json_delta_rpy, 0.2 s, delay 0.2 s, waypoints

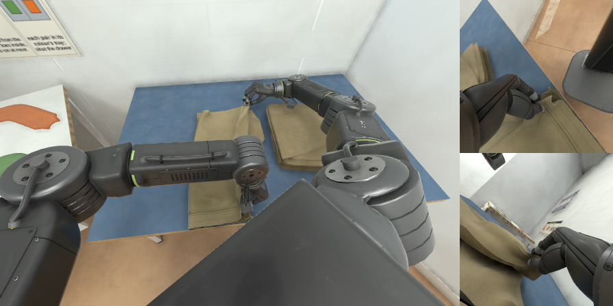R 528 -444 70, 37 59 -71, 38 61 70, 0, tips 13 31 104, 18 42 105, 2 41 107, -11 38 102, -24 40 91. L 225 -182 52, 22 41 -88, 42 78 47, 0, tips 13 -33 104, 18 -45 106, 2 -43 107, -11 -38 102, -23 -40 92. Base. Head -37 54. Camera 111 -47 531, 46 -35 -81, -60 -80 0

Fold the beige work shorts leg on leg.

{"right": {"position": {"x": -8.2, "y": -9.3, "z": -24.9}, "rotation": {"roll": -8.9, "pitch": 5.6, "yaw": -0.7}, "thumb": {"thumb_x": 7.1, "thumb_y": 42.0, "thumb_z": -28.7}, "index": {"index_x": -3.6, "index_y": -26.0, "index_z": -15.4}, "middle": {"middle_x": 2.8, "middle_y": -14.7, "middle_z": -9.5}, "ring": {"ring_x": 0.2, "ring_y": 0.4, "ring_z": -0.3}, "little": {"little_x": 0.1, "little_y": 0.0, "little_z": 0.0}}, "left": {"position": {"x": -0.5, "y": -5.4, "z": -17.6}, "rotation": {"roll": -1.0, "pitch": 0.7, "yaw": 0.0}, "thumb": {"thumb_x": 6.9, "thumb_y": -42.4, "thumb_z": -29.9}, "index": {"index_x": -2.9, "index_y": 26.7, "index_z": -15.2}, "middle": {"middle_x": 2.5, "middle_y": 16.0, "middle_z": -9.3}, "ring": {"ring_x": 0.3, "ring_y": -0.6, "ring_z": 0.4}, "little": {"little_x": 0.0, "little_y": 0.1, "little_z": 0.0}}, "base": {"forward": -0.7, "left": 0.2, "turn_left": 0.0}, "head": {"pan": 0.1, "tilt": 0.0}}
